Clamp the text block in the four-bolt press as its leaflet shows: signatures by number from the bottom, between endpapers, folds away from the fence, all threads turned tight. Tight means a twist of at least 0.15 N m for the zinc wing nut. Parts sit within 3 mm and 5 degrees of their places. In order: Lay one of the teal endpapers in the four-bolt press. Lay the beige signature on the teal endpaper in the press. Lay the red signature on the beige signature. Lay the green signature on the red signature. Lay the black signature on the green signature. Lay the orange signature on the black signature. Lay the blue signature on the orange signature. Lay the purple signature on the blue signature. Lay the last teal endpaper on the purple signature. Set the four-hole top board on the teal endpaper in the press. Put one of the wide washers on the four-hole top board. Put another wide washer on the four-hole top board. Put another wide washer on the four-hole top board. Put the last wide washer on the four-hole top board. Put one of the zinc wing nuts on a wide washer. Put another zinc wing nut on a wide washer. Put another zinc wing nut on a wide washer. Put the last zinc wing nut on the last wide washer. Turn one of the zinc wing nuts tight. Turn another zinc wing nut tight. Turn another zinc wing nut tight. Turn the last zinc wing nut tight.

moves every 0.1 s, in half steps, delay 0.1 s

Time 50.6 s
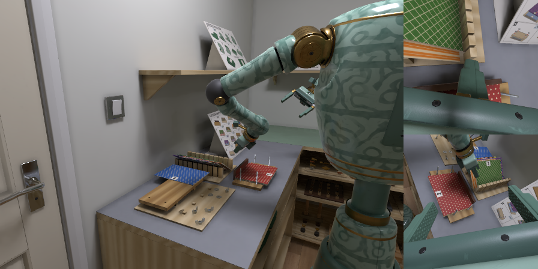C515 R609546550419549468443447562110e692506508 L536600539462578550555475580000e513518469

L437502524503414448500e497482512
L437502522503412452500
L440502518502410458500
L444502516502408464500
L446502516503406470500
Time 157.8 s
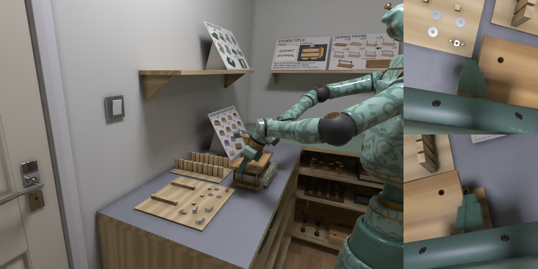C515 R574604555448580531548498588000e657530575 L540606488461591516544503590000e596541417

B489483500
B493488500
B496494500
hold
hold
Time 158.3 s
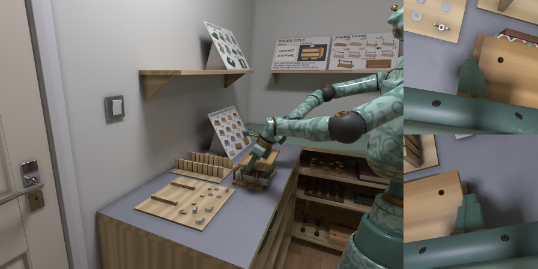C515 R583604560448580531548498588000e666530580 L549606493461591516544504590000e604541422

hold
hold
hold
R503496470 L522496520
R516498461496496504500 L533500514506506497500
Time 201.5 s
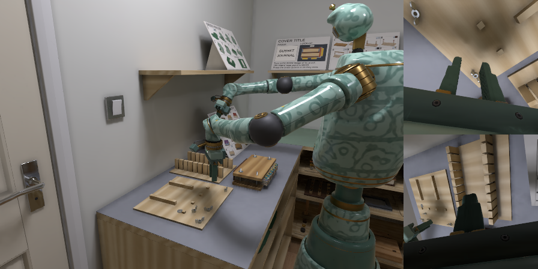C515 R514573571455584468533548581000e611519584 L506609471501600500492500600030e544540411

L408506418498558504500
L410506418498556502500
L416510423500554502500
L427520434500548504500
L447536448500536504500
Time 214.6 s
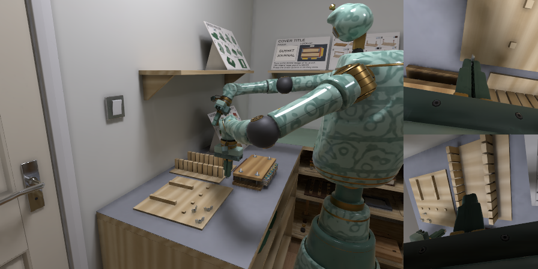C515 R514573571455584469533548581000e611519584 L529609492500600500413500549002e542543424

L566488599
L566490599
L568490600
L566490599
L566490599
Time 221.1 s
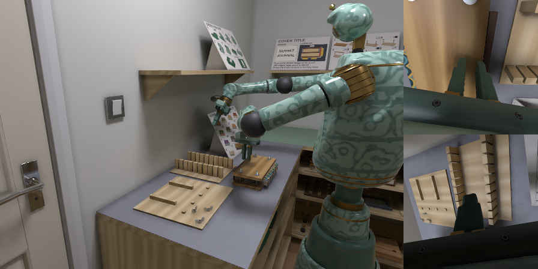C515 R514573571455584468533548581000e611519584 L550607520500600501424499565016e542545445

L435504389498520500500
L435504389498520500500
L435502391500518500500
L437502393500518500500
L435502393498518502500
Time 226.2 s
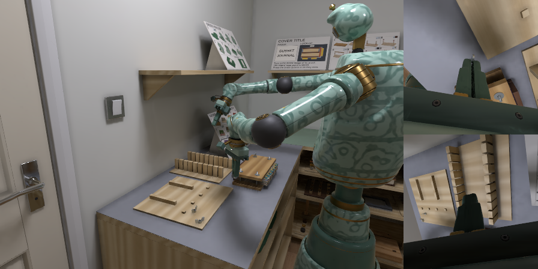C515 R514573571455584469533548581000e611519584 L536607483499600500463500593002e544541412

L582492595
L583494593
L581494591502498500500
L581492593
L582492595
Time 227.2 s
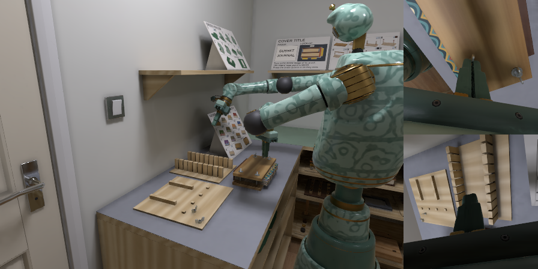C515 R514573571455584468533548581000e611519584 L581603537500600499460501592002e553546473

L558506564
L532504536
hold
hold
L498500498
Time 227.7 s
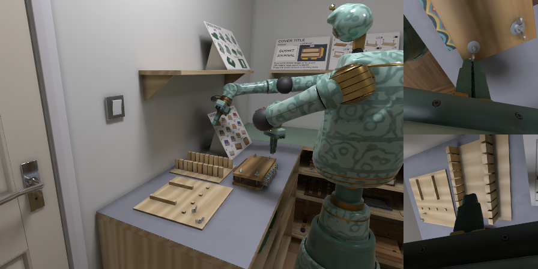C515 R514573571455584468533548581000e611519584 L591604548500600500459500591002e560547482

hold
hold
L498500498
L494502497
L490502497
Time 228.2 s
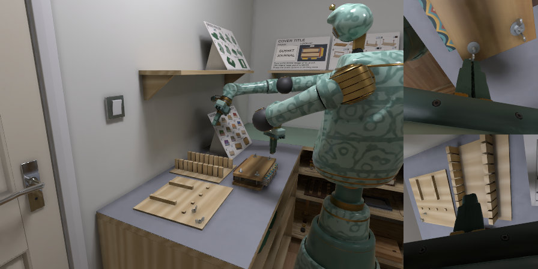C515 R514573571455584468533548581000e611519584 L590604548500600500459500591002e560547482

L490502497
L490502497
L490502495
L490502495
L490502497
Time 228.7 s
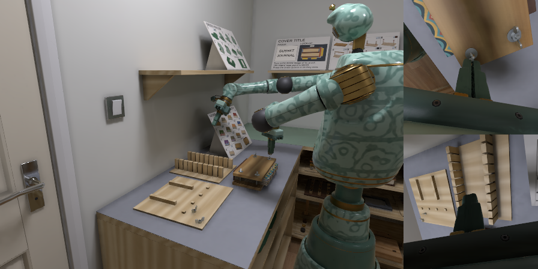C515 R514573571455584468533548581000e611519584 L588605547500600500459500591002e559547480

L492502497
L498504500
L502506500
L504506500
L504506500
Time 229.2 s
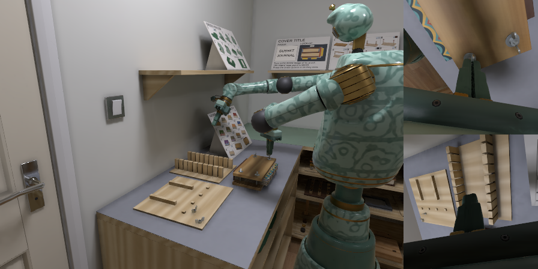C515 R514573571455584468533548581000e611519584 L587606547500600500459500591002e559548480

L502506500
L500508500
L500510500
L500510502
L500508500
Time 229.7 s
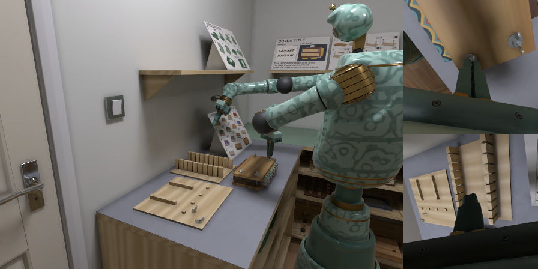C515 R515573571455584468533548581000e611519584 L587608547500600500460500591002e560549480

L500506500
hold
hold
L500500500
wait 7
L500500500500500500522
hold
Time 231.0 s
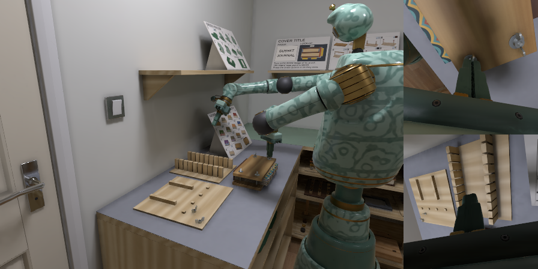C515 R515573571455584468533548581000e611519584 L587609547500600500459500591017e560549480

hold
hold
L502498498
hold
L496496496500500500492
L480486478500496500500
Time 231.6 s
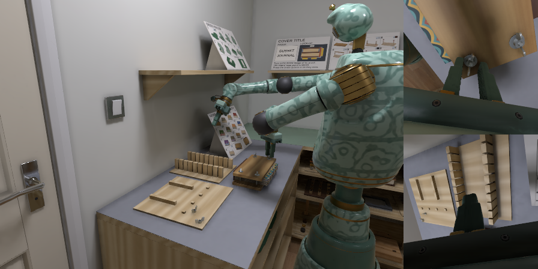C515 R514573571455584468533548581000e611519584 L587609547500600500459500591024e559549479

L458476457500492500500
L437484433500488500500
L422496415500484500500
L417502409500484500500
L415504407498484500500
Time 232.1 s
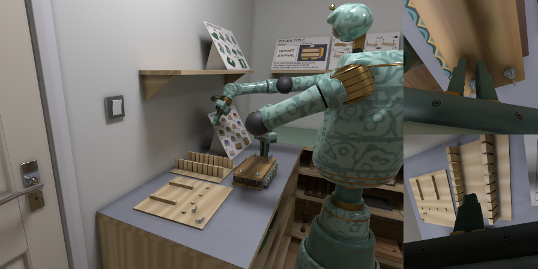C515 R514573571455584468533548581000e611520584 L572606531500600501450499587016e547547460

L415504407498484500500
L415502409498482500500e479494395
L415502409498482500500
L415504409500484500500
L415504409500484500500
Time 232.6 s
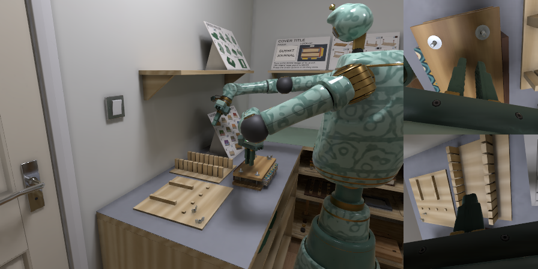C515 R514573571455584468533548581000e611519584 L549607506500600500438500578016e541544432

L415504409498484500500
L415502409500484500500
L415502409500484502500
L415502409500484502500
L415502411500482500500
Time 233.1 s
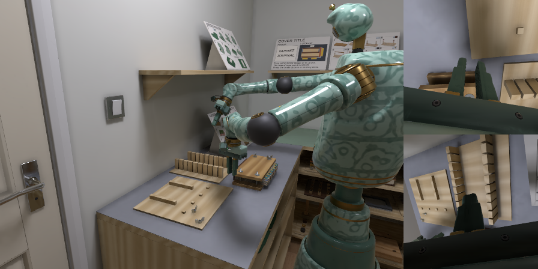C515 R514573571455584468533548581000e611519584 L527608482500600500427500568016e543539411

L415502409500482500500
L417502409500484500500
L415502409500484502500
L417504413500484502500
L426512422500486502500
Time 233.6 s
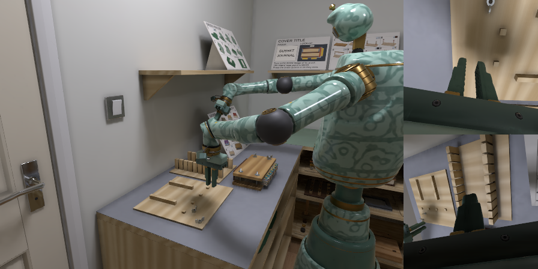C515 R514573571455584468533548581000e611519584 L506609459500600500418500557016e546535401

L440526437498488502500
L467550468
L491564493500498500500
L502544504
L502514504500500502500
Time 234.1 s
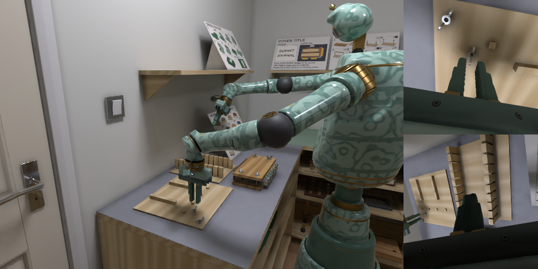C515 R514573571455584469533548581000e611519584 L494618446501600500413500550016e547539403

hold
hold
L502500500
hold
L500502500
L498510496500502500500
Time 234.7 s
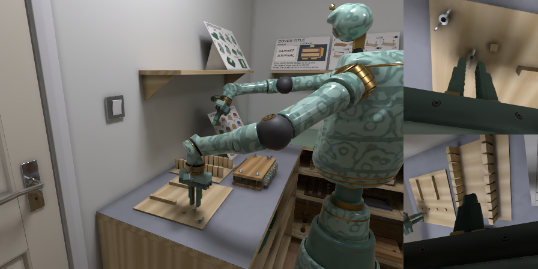C515 R514573571455584468533548581000e611519584 L494620446500600500413500550016e547540404

L499516494500504500500
L498516498
L498514500
hold
L502500500500500500484
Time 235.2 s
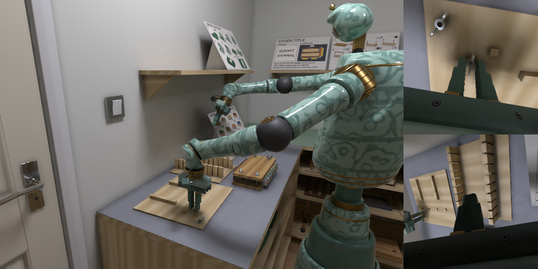C515 R514573571455584468533548581000e611519584 L493625445500600500414500551016e547542405

hold
hold
L500500498
hold
hold
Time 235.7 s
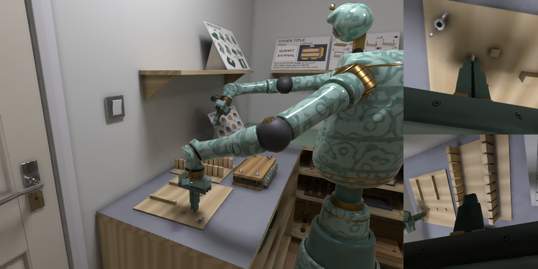C515 R514573571455584468533548581000e611519584 L493625445500600500414500551002e547542405

L500492500
L502470500
L504444502
L513428513
L527428529
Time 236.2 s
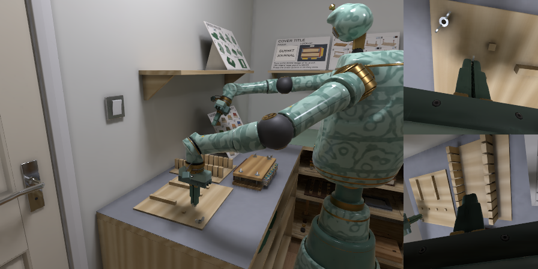C515 R514573571455584468533548581000e611519584 L494617446499600500414500551002e547539403

L552448560
L573474586
L584486599500498498500
L586490600
L586490600
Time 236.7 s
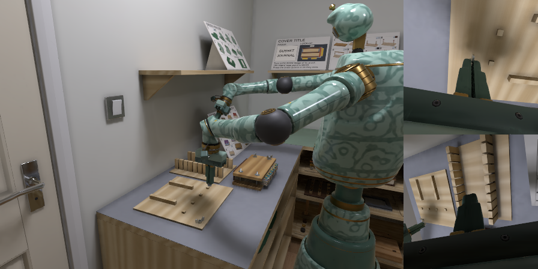C515 R514573571455584468533548581000e611519584 L510607466499600500414499550002e546536403

L586490600
L584490599e481510568
L584490601500500498500
L584488599
L582490595
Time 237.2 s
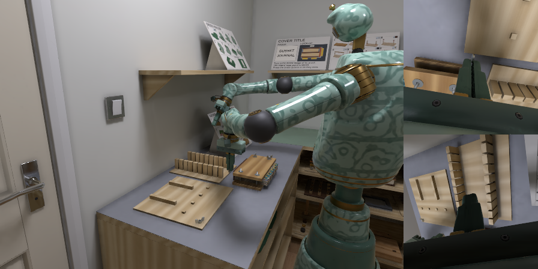C515 R514573571455584468533548581000e611519584 L534604495500600500413500550002e540540424

L574496584500498500500
L557504566
L530502537
L511500511
hold
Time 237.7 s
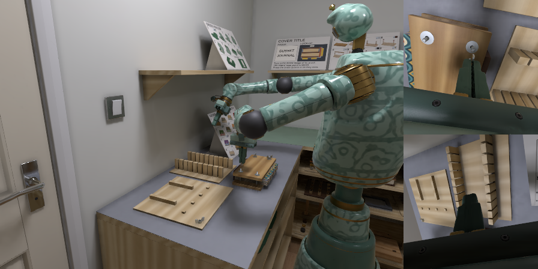C515 R514573572455584468533548581000e611519584 L546604510500600500413500549002e540542438

hold
hold
hold
L498500496
L497502492
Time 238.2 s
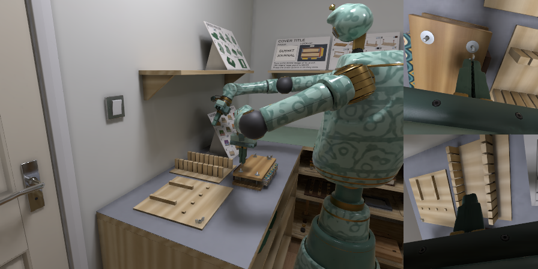C515 R514573571455584468533548581000e611519584 L545604509500600500413500549002e540542438

L497502490
L495502489
L495502491
L495502489
L495502489
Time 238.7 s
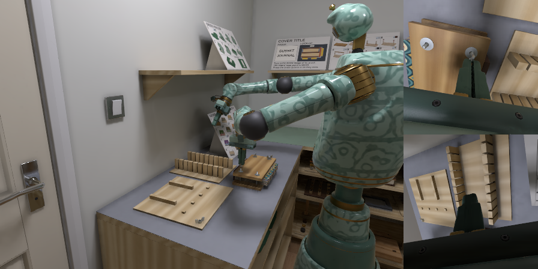C515 R514573571455584468533548581000e611519584 L544605507500600500413500549002e540542435

L497502490
L499502494
L500504498
L500506502
L502506502
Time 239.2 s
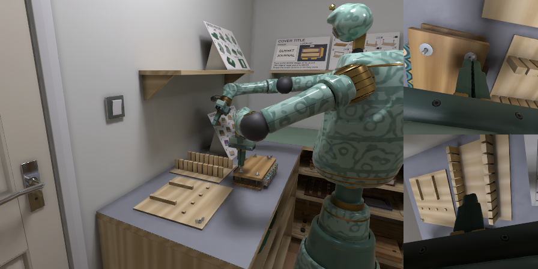C515 R514573571455584468533548581000e611519584 L543606506500600500413500549002e540543434

L502506502
L502508500
L500508500
L500508500
L500508500
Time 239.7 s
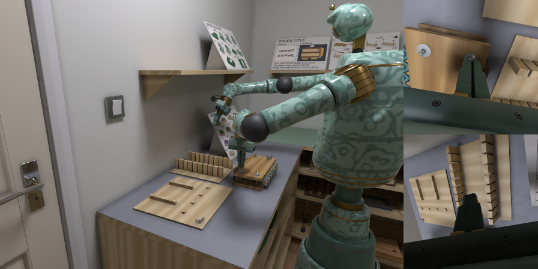C515 R514573571455584468533548581000e611519584 L543608506500600500413500549002e541544434

L502508500
hold
hold
L502502500500500500522
hold
hold
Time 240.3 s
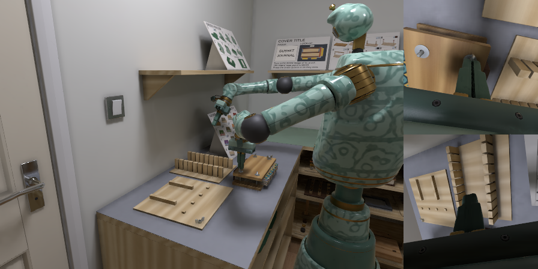C515 R514573571455584468533548581000e611520584 L543609506500600500413500549017e541545435

hold
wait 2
L499496494500502500492
L488484477500504500500
L474474457500508500500
L457482429500512500500
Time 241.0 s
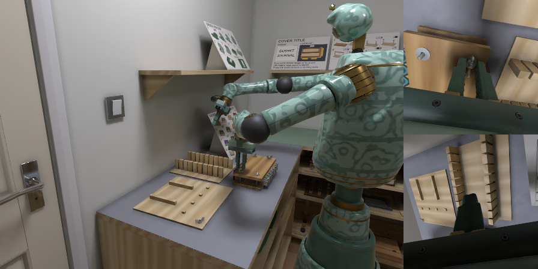C515 R514573572455584468533548581000e611519584 L542607503500600500414500551016e541542430

L445496408500516500500
L442504401500518500500
L442506399500520500500
L440504401500518500500
L440504401500518500500
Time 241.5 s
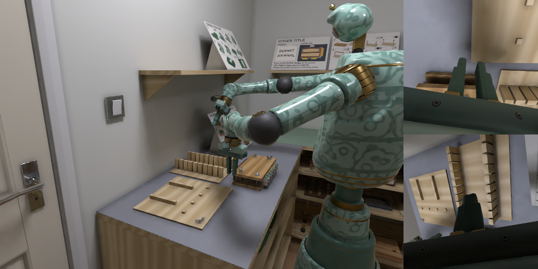C515 R514573571455584468533548581000e611520584 L527607478500600500423500564016e544537407

L442504401500518500500
L442504401500518502500
L440504401500518502500
L440502401500518502500
L442502401500518500500
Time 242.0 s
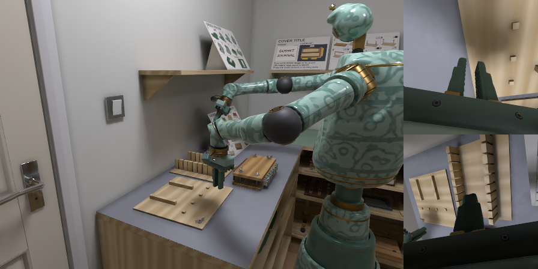C515 R514573571455584468533548581000e611519584 L511608452500600501435500576016e550532392

L442506403500518500500
L450516416500516502500
L463530436498514502500
L483550466
L499562492
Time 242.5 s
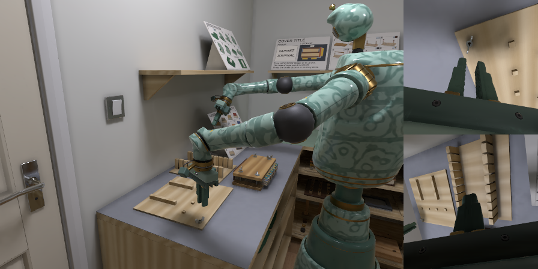C515 R514573571455584469533548581000e611519584 L500612431501600500446500584016e553531389

L504542502
hold
hold
hold
hold
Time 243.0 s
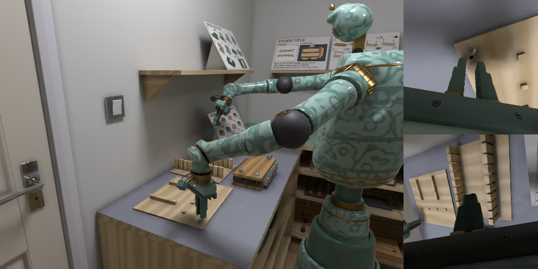C515 R514573571455584468533548581000e611519584 L499620430501600500447500585016e552535391

L496508496502508502500
L493518493502512502500
L494518497500508500500
L498514500500504500500
L500508500
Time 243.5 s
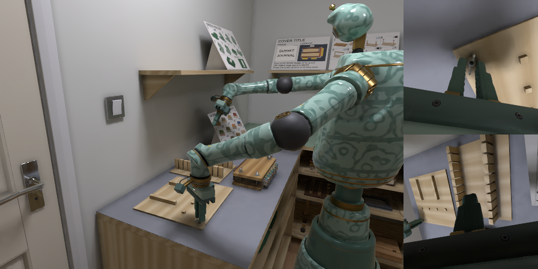C515 R514573571455584469533548581000e611519584 L498623429500600501452500587016e552536392

L500502500500500500484
hold
hold
hold
hold
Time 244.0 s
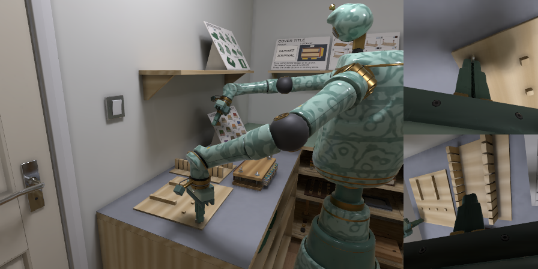C515 R514573571455584468533548581000e611519584 L498625429500600501452500588002e552537393

hold
L502494500
L502472498
L502446500
L513428509
L528428525
L553450554
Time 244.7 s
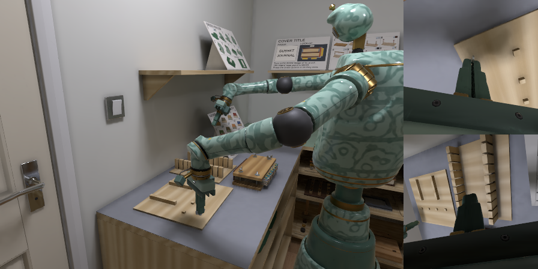C515 R514573571455584468533548581000e611519584 L499615430500600501452499588002e553532389

L576474578500498498500
L589488592
L591492594500498498500
L593492594500498498500
L593492594500498498500e478520540
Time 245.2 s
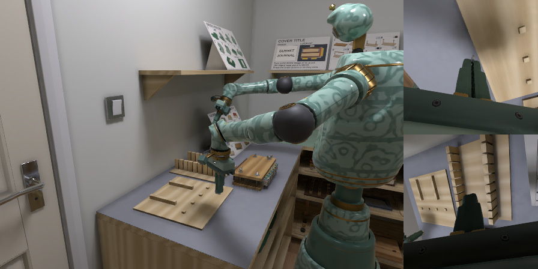C515 R514573571455584468533548581000e611520584 L517607449499600500451499587002e552531389

L593490594500498498500
L591490594500498498500
L591490594
L589492592500498500500
L591492592500496500500
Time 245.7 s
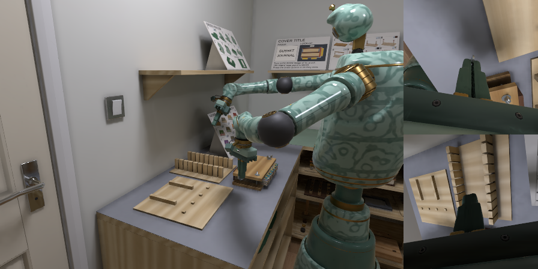C515 R514573571455584468533548581000e611520584 L541605475500600500449500586002e546538403

L589492592
L578496581
L562504563
L534504536
L513502511
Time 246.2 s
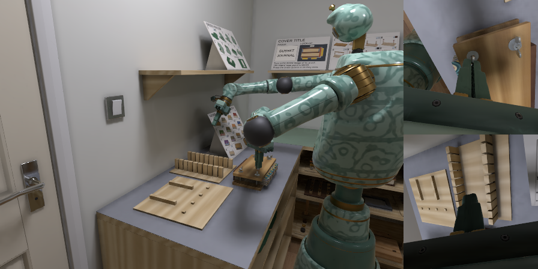C515 R514573572455584468533548581000e611520584 L563604499500600500448500585002e542546430

L502500500
hold
L500498500500498500500
hold
hold
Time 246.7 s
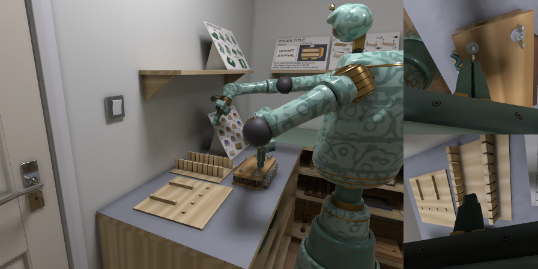C515 R514573571455584468533548581000e611520584 L564604499500600500447499585002e542546430

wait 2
L500500498
L496500496
L492502495
L491502493
L491502493
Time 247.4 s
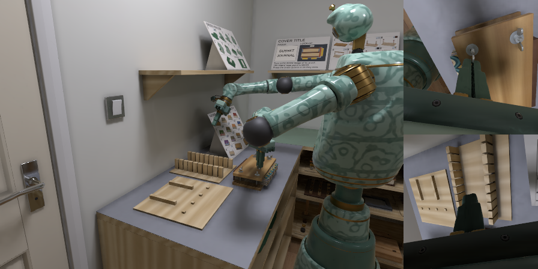C515 R514573571455584468533548581000e611520584 L562604498500600500447499585002e542545428

L493502493
L493502493
L493502493
L494502497
L498504500
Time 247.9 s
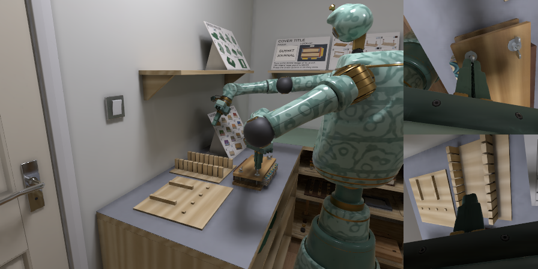C515 R514573571455584468533548581000e611520584 L560605497500600500447500585002e542545426

L502506502
L504506502
L502506502
L502506500
L502508498
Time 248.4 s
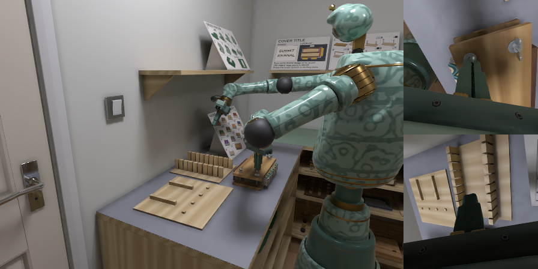C515 R514573571455584468533548581000e611520584 L560607497500600500447499585002e543546427

L500508498
L500508500
L500508500
L500506500
hold
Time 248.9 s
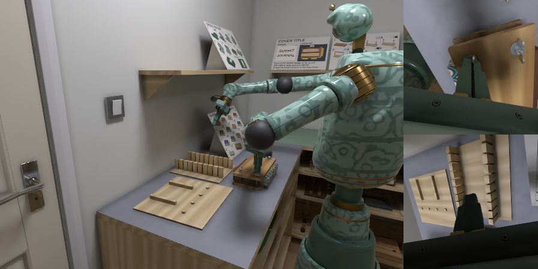C515 R514573571455584468533548581000e611520584 L560609497500600500447500585002e543548427

hold
hold
L500500500
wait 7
R546520485507480491500 L500500500500500500528
R590540471512462481500
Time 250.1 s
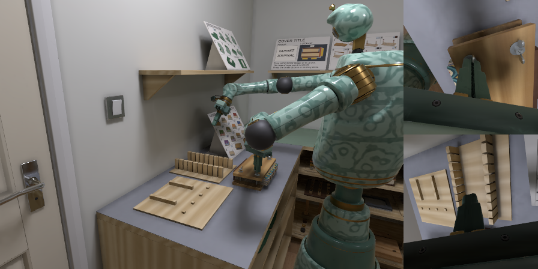C515 R515573571456584468532548582000e613520586 L560609497500600500447499585005e543547427

R610546467514456477500
R612542466512456479500 L502494500
R610542465512456483500 L498480504502498504500
R612542466512456485500 L489466513503492506500
R612540468511458489500 L470462535499470508500
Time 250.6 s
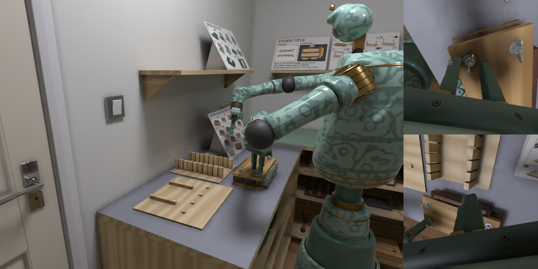C515 R541584563481593468507534594000e621519596 L560607497499600501447499584030e543547427

R610540467511460491500 L454468553495450508500
R608542467513462493500 L465480543495462506500
R604542467513464495500
R604540463514466499500
R596538466514470501500
